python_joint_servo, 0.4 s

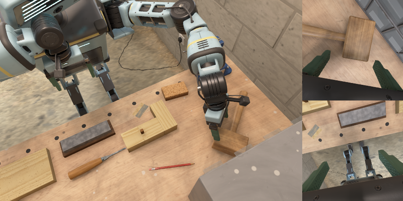R joints 151 16 -82 103 -56 98 -89, 366 -15 255, 0 0 -100, 0 -100 0, 110. L joints 140 38 -117 64 -85 71 -118, 696 386 104, 32 15 -94, 60 -80 7, 95. Torso joints 377. Camera 901 46 827, -50 19 -85, 45 89 -6
right.servo_j([2.634, 0.287, -1.439, 1.797, -0.981, 1.711, -1.553])
right.gripper.move(0.110)
left.servo_j([2.445, 0.670, -2.045, 1.119, -1.485, 1.247, -2.066])
left.gripper.move(0.095)
torso.move(0.377)

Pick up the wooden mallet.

left.servo_j([2.406, 0.601, -2.033, 0.987, -1.463, 1.258, -2.096])
